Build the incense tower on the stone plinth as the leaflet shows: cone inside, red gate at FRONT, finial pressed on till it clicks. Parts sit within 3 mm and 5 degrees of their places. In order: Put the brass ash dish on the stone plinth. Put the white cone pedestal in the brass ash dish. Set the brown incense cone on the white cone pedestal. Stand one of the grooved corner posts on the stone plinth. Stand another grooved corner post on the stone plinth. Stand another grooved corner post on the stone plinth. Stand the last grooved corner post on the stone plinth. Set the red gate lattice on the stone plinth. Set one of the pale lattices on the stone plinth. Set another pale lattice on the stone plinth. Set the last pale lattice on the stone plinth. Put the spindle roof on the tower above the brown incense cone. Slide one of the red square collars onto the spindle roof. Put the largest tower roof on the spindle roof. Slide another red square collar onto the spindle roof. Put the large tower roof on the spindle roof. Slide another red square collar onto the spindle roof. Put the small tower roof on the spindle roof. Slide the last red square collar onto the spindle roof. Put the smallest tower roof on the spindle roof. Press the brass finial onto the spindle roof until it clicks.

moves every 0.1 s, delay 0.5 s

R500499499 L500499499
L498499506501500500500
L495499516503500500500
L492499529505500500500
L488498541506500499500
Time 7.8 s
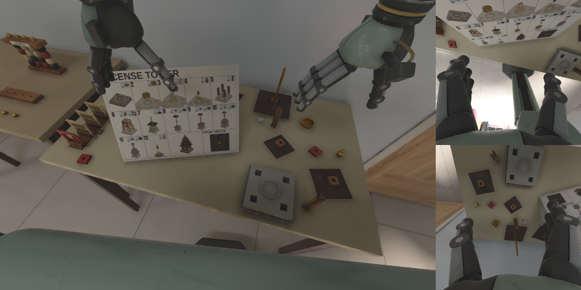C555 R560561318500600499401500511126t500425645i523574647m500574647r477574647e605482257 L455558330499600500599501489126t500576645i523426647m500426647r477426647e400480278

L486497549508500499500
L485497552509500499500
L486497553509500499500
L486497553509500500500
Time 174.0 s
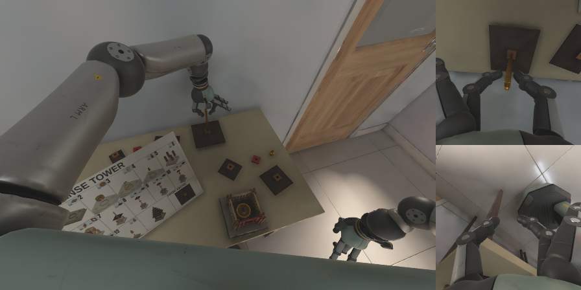C555 R607681268499600499462499407030t500475645i523601631m500523646r477600631e642556229 L485645392506600501403507475018t500518645i523397629m500483646r477397629e449548326

L499499498m500502500
Lt500487495i500502502m500516493r500502501
Lt500476488i500506505m500530482r500504504
Lt500469481m500540471r500506505
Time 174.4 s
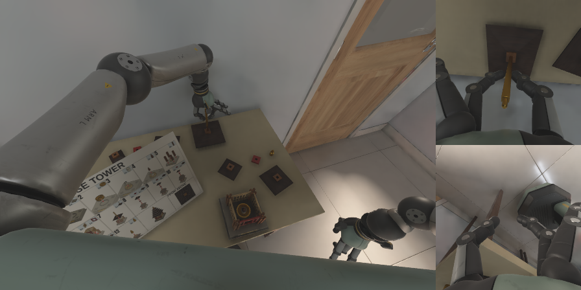C555 R607681268499600499462499407030t500475645i523601631m500523646r477600631e642556229 L485650392506600502403507475009t500513645i523397629m500487646r477397629e451553325

Li500506505r500506505
Lt500471482i500506505m500540471r500506505
Li500506505r500506505
L498497498t500472483i500507505r500507505
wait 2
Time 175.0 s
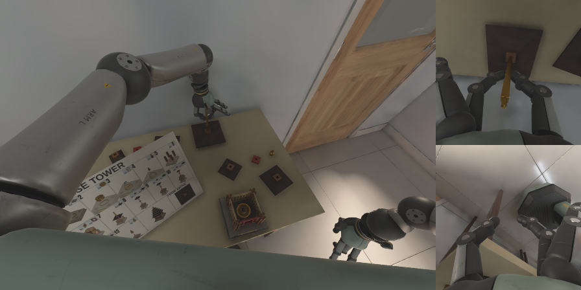C555 R607681268499600499462499407030t500475645i523601631m500523646r477600631e642556229 L485651392506600502403507475004t500511645i523402633m500490646r477400632e451553325

Li500503502r500504502
Li500503502r500504502
L499490498r500504503
L499477498r500505503
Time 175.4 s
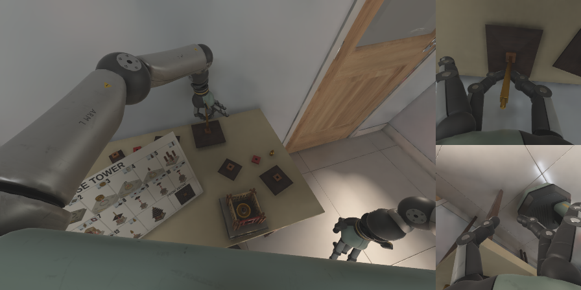C555 R607681268499600499462499407030t500475645i523601631m500523646r477600631e642556228 L485651392506600502403507475003t500510644i523408638m500490646r477407637e451552325

L501467490
L506460475r500499499e472467501
L512462459r500499499e467467499
L518472446r500500499e470479498
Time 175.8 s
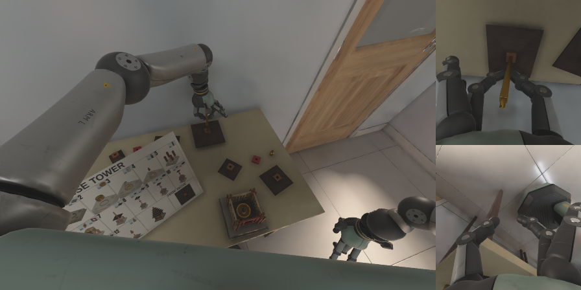C555 R607681268499600499462499407030t500475645i523601631m500523646r477600631e642556228 L485650392506600502403507475003t500510644i523413641m500490646r477414641e451552325

L521482440e475487497
L521484440r500503501e483489497
L522485439r500505502e493486497
L521484440e500483497
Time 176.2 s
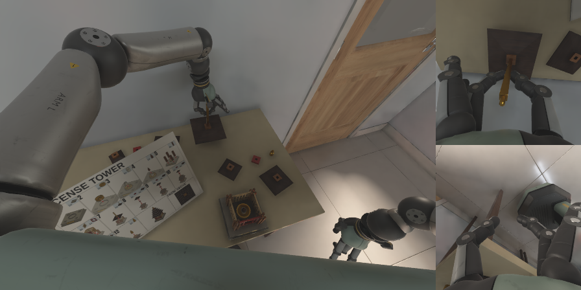C555 R607681268499600499462499407030t500475645i523601631m500523646r477600631e642556228 L487636385506600503403507475003t500510644i523414642m500490646r477417643e442542326

L521484439e503487498
L521484440e508483497
L521484439499501499500e514478496
L521484440e517483497
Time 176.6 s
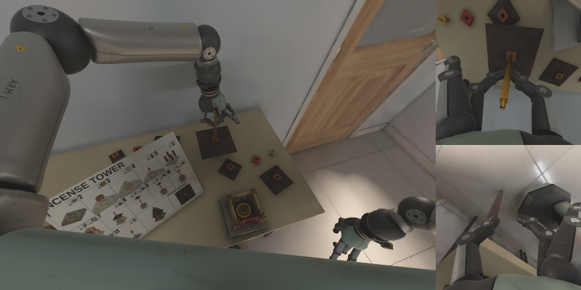C555 R607681268499600499462499407030t500475645i523601631m500523646r477600631e643556229 L496628361507600503403507475003t500510644i523414642m500490646r477419643e430534325

L521484440e521488498
L521484440e526490498
L520484441e530486495
L520484441e534477490
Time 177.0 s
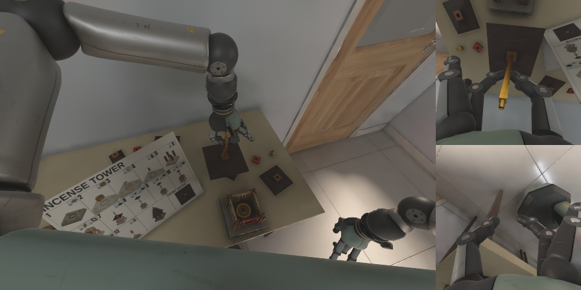C555 R607681268499600499462499407030t500475645i523601631m500523646r477600631e643556229 L506621335507600503403508476003t500510644i523414642m500490646r477422645e431527324

L516493453e530485492
L508509473e521501498
L502518490e511511503
L499517498e506512504
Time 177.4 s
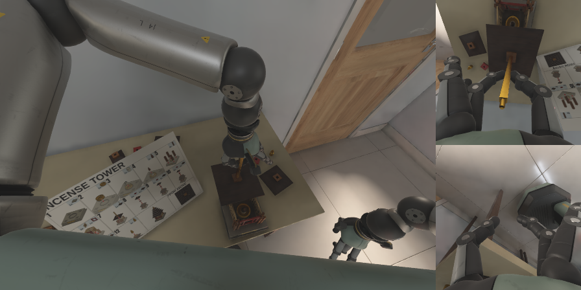C555 R607682269499600499462499407030t500475645i523601631m500523646r477600631e642556229 L515615309508600503403509476003t500510644i523414642m500490646r477422645e440521322

L499510500e502507503
L499503499e501503501
Lm500541470e501501500
hold
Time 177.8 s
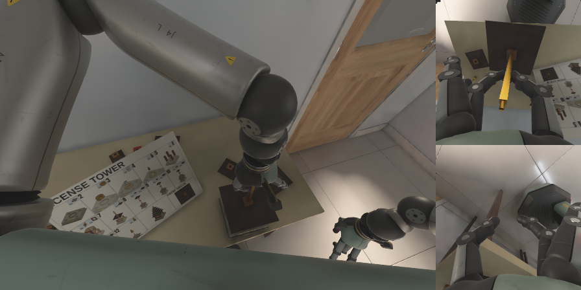C555 R606682269499600499462499407030t500475645i523601631m500523646r477600631e642556230 L521615293508600503403509477003t500510644i523414642m500490646r477422645e452515320

hold
hold
hold
L499500500
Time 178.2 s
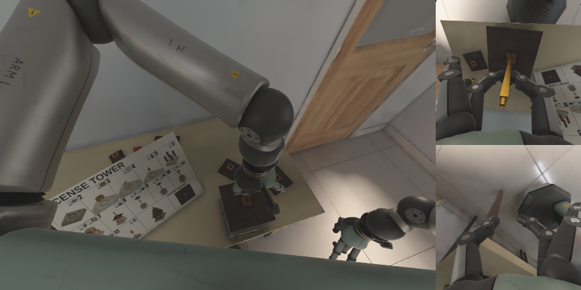C555 R606681269499600499462499407030t500475645i523601631m500523646r477600631e642556229 L521619292509600502403509476003t500510644i523414642m500490646r477422645e454519320

L499500500
hold
hold
L499500499501499499500
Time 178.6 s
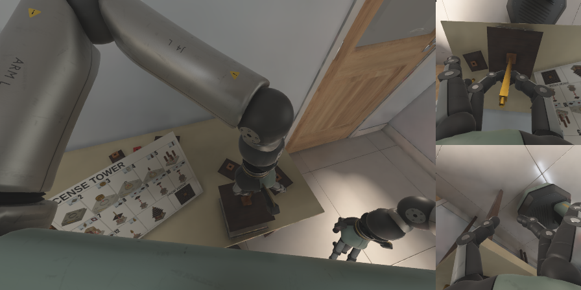C555 R606682269499600499462499407030t500475645i523601631m500523646r477600631e642556229 L521619293509600502403509476003t500510644i523414642m500490646r477422645e454519320

L499502498503499499500
L498502498
L499502498
L499502499
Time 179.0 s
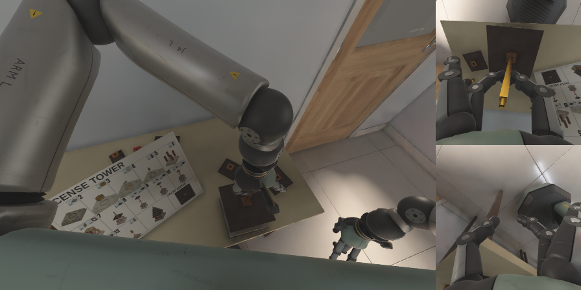C555 R606681269499600499462499407030t500475645i523601631m500523646r477600631e642556229 L521620293509600502403509476003t500510644i523414642m500490646r477422645e454519320

L499503499
L498503499
L498503499
hold
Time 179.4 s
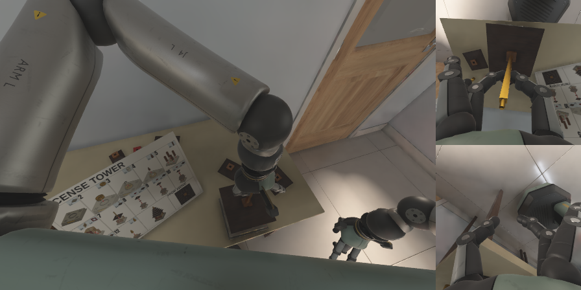C555 R606681269499600499462499407030t500475645i523601631m500523646r477600631e642556229 L521621293509599505404510476003t500510644i523414642m500490646r477422645e455519320

hold
hold
hold
hold
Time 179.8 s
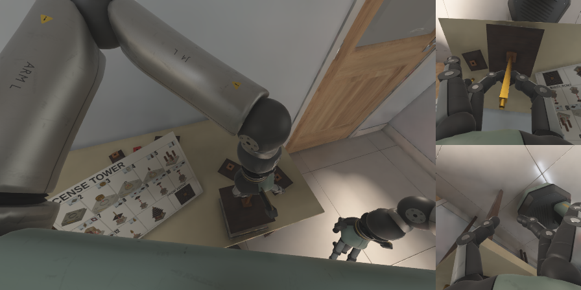C555 R606681269499600499462499407030t500475645i523601631m500523646r477600631e642556229 L521623293509599505404510476003t500510644i523414642m500490646r477422645e455521321

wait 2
L499499498t500485493m500524487
Lt500500499m500501500
L499499499t500501500m500499500
hold
Lt500500499
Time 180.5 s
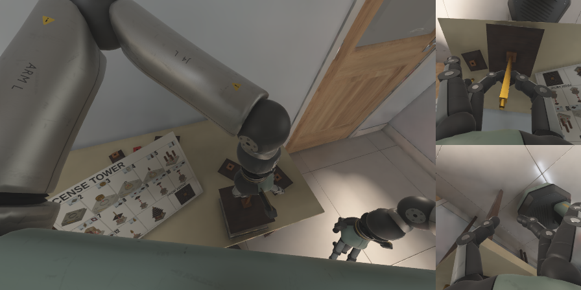C555 R606681269499600499462499407030t500475645i523601631m500523646r477600631e642556229 L521623293509599505404510476003t500510644i523414642m500490646r477422645e456521321

Lt500501500m500500499
Lt500505500i500499499m500496500r500498499
Lt500510500i500492494m500491500r500488494
Lt500513500i500491494m500487500r500486492
Lt500514500i500489492m500487500r500483490
Lt500513500i500490492m500488500r500485490
Lt500511500i500494495m500490500r500489492
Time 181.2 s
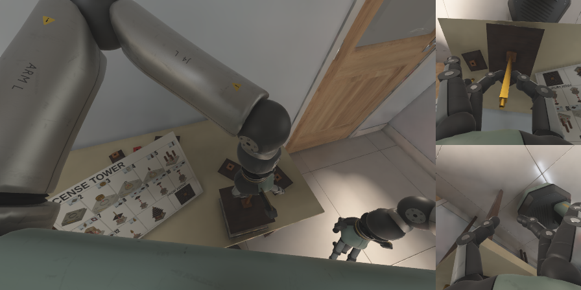C555 R606682269499600499462499407030t500475645i523601631m500523646r477600631e642556229 L521623293509599505404510476008t500513644i523414642m500487646r477422645e456521321

Li500493494r500493495
hold
Li500497497r500497497
Li500499499r500498498
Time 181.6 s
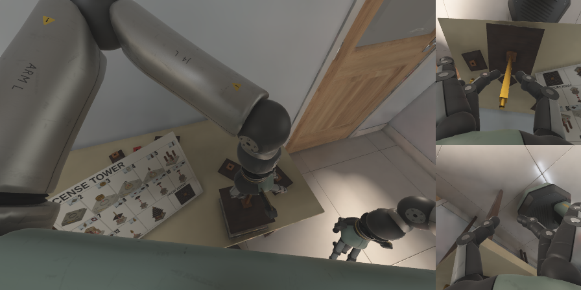C555 R606682269499600499462499407030t500475645i523601631m500523646r477600631e642556229 L521623293509599505404510476030t500524645i523405636m500476646r477410638e456521321

L499494499
L499485499
L499478499e496483495
L498476498
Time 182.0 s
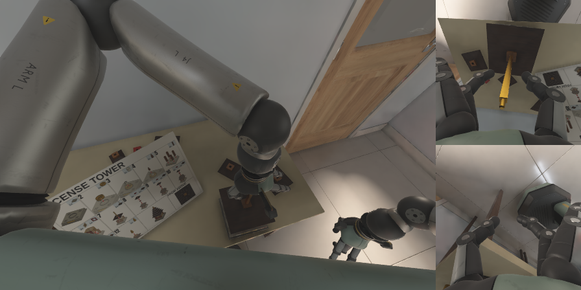C555 R606682269499600499462499407030t500475645i523601631m500523646r477600631e642556229 L521623293509599505404510476049t500534645i523398630m500467646r477399631e456521321

L498475498
L499475499
L498473501
L497472502500501500500
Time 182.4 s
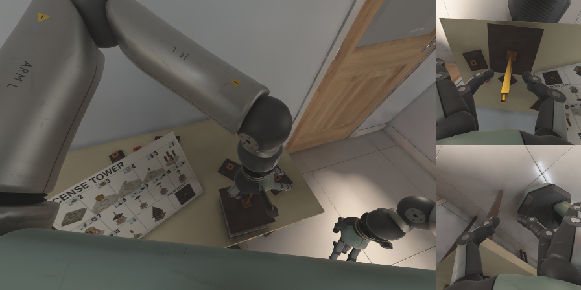C555 R606682269499600499462499407030t500475645i523601631m500523646r477600631e642556229 L521620293509599505404510476051t500534645i523397629m500466646r477397629e455520320

L491481513500504500500
L479501530500510501500
L471516543500514501500e465510506
L468522548500515501500e465512505
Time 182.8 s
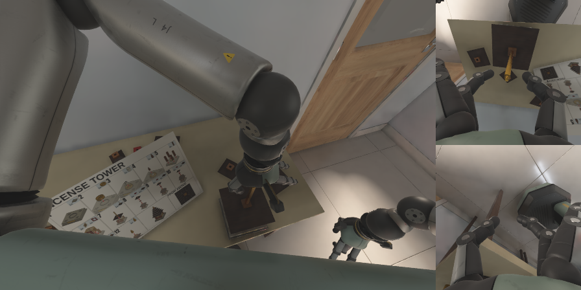C555 R606682269499600499462499407030t500475645i523601631m500523646r477600631e642556229 L521610293510599505404511476051t500535645i523397629m500466646r477397629e452512318

L467523549500515501500e468514504
L468522547500515501500
L469522548501515501500
L469522548501515501500
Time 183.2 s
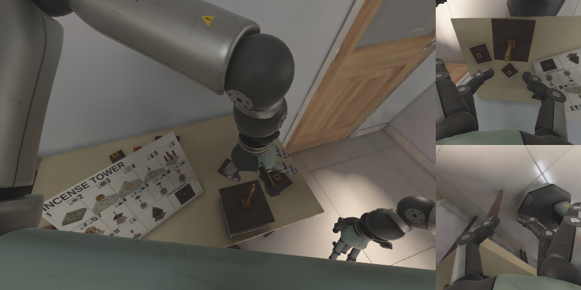C555 R606682269499600499462499407030t500475645i523601631m500523646r477600631e642557230 L517604300509599504402510483051t500535645i523397629m500466646r477397629e443510318

L468522548501516501500
L468522548501516501500e491508501
L467522548501515501500
L469521548501515501500
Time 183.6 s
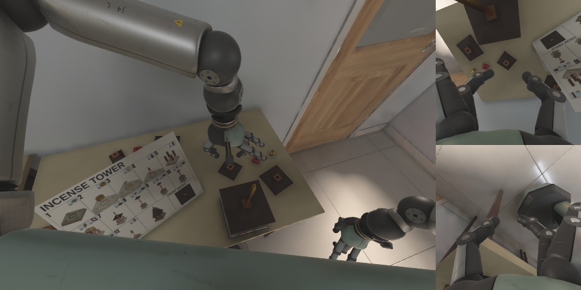C555 R607681269499600499462499407030t500475645i523601631m500523646r477600631e643556229 L504614321508600501400508506051t500535645i523397629m500466646r477397629e429515320

L467523548501516501500
L466523546501516501500
L460523540501516501500e497523505
L453524528501517501500e487528503
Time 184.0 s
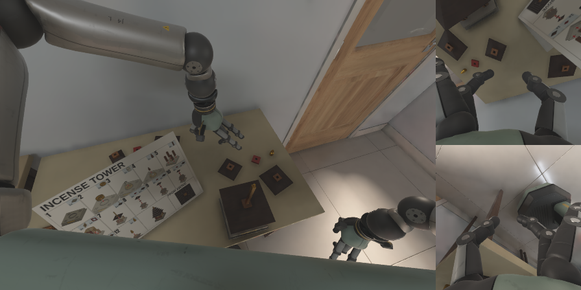C555 R607681269499600499462499407030t500475645i523601631m500523646r477600631e643556229 L490624342506600500404506528051t500535645i523397629m500466646r477397629e422521320

L446524514501517501500e475525498
L443522503501516501500e467520493
L442521496502516501500e463518489
L442521493502516501500e464516487
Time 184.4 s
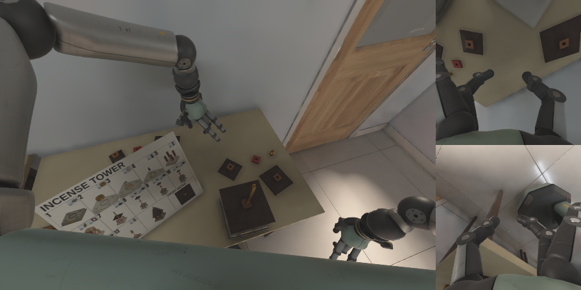C555 R607681269499600499462499407030t500475645i523601631m500523646r477600631e643556229 L476634364504600499413504550051t500535645i523397629m500466646r477397629e422526322

L442521493501515501500e467517486
L442521494501515501500e472514486
L442521494501515501500e472516485
L441520494501515501500e477515484
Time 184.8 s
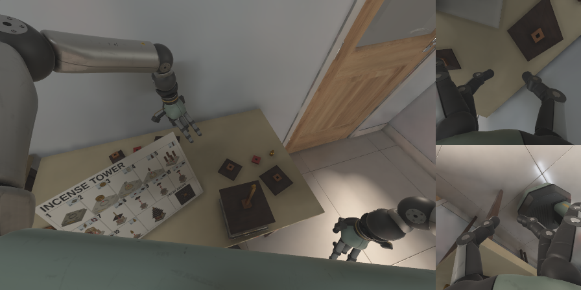C555 R607682268499600499462499407030t500475645i523601631m500523646r477600631e643556229 L454645372502600498428503570051t500535645i523397629m500466646r477397629e411537321

L443523493501515501500e479517487
L449524494501514500500e485516488
L462525495501510501500e493516495
L482524498e502515501
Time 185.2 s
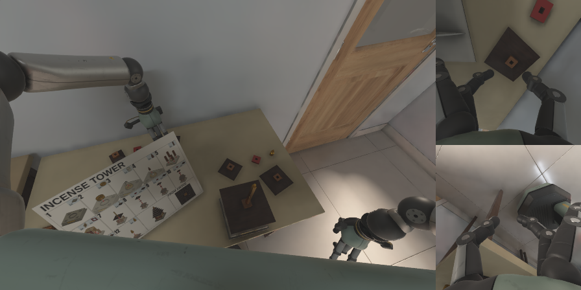C555 R607681268499600499462499407030t500475645i523601631m500523646r477600631e643556229 L429655370501600499447501585051t500535645i523397629m500466646r477397629e396543315

L496517499e505512504
L501507499500500500500
L501500499
hold
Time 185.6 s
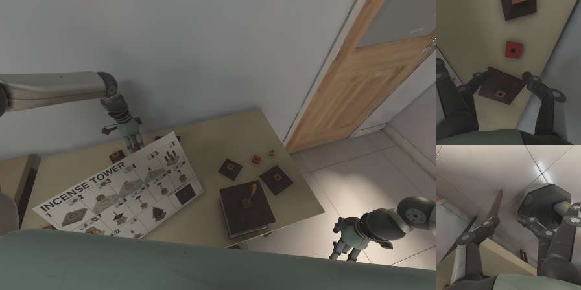C555 R607681269499600499462499407030t500475645i523601631m500523646r477600631e643556229 L405665367500600499466501594051t500535645i523397629m500466646r477397629e387550309

hold
hold
hold
L501500499
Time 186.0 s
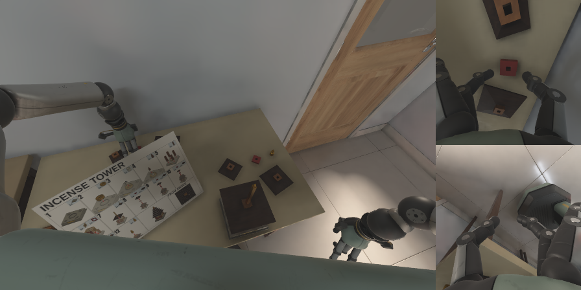C555 R607681268499600499462499407030t500475645i523601631m500523646r477600631e643556229 L400672367499600500470500595051t500535645i523397629m500466646r477397629e387554309

hold
L501499499
hold
hold
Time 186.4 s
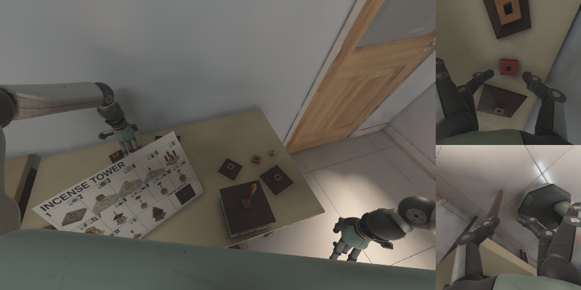C555 R607681269499600499462499407030t500475645i523601631m500523646r477600631e643556229 L400672367499600500470500595051t500535645i523397629m500466646r477397629e387554309

L499507499t500499500m500501500
L499514500t500495500m500505500
L500516499t500492500m500508500
L500513499t500489500m500511500
L500507499t500495500m500505500
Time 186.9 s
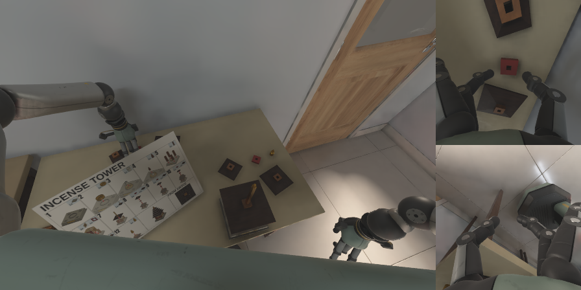C555 R607681269499600499462499407030t500475645i523601631m500523646r477600631e643556229 L400672367499600500470500595051t500535645i523397629m500466646r477397629e387554309

L500502499i500503502m500504499r500503502
Lt500498499i500504504m500503499r500506505
Li500505504m500504499r500506505
Lt500497500i500506504
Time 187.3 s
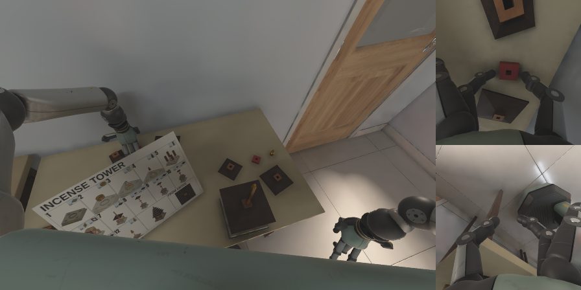C555 R607681269499600499462499407030t500475645i523601631m500523646r477600631e643556229 L400678367499600500470500595041t500530645i523397629m500471646r477397629e389558310

Lr500504504
Li500504503m500503500r500504503
hold
Lr500501500
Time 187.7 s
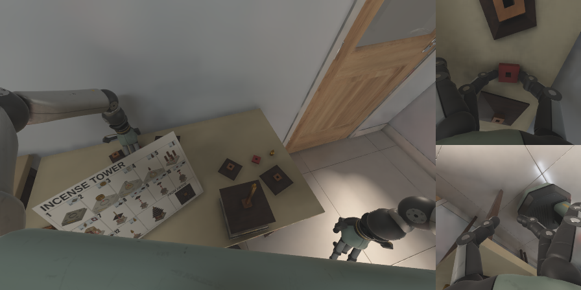C555 R607681269499600499462499407030t500475645i523601631m500523646r477600631e643556229 L400679367499600500470500595034t500527645i523400631m500475646r477401632e389559310

Lm500504499r500501500
hold
L499499499500500496500
L498498499502500492500
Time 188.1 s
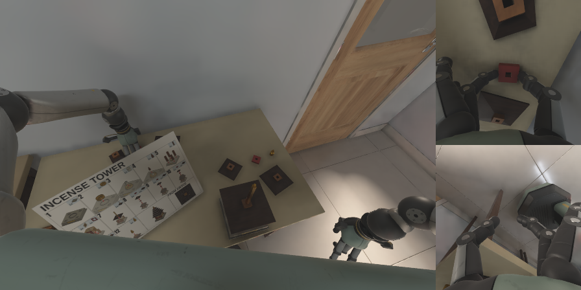C555 R607681269499600499462499407030t500475645i523601631m500523646r477600631e643556229 L400679367499600500470500595033t500526645i523406635m500475646r477406636e389559310

L498497499503500489500
L497497498503500487500
L497498498504500484500
L497499499505501483500
L497499499505501482500
